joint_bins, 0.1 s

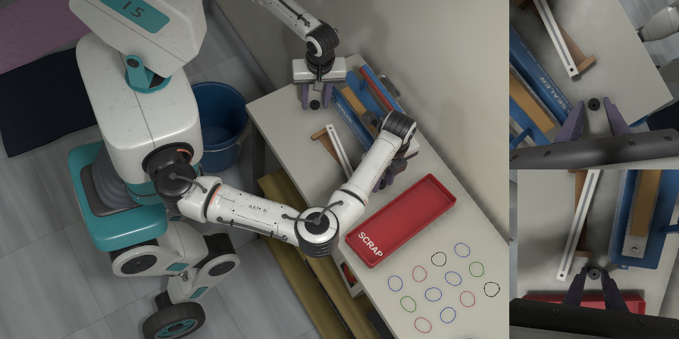R joints 98 47 -94 82 -85 92 -62, 531 -299 19, 0 0 -100, 99 13 0, 32. L joints 97 6 -91 77 97 -91 143, 475 -24 18, 0 0 -100, -95 32 0, 42. Torso joints 261. Base. Camera -54 -970 1620, 17 45 -88, 93 -37 -1

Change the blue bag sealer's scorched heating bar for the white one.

135 127 127 126 132 132 127 64 133 127 130 126 133 125 127 84 128 128 128 128
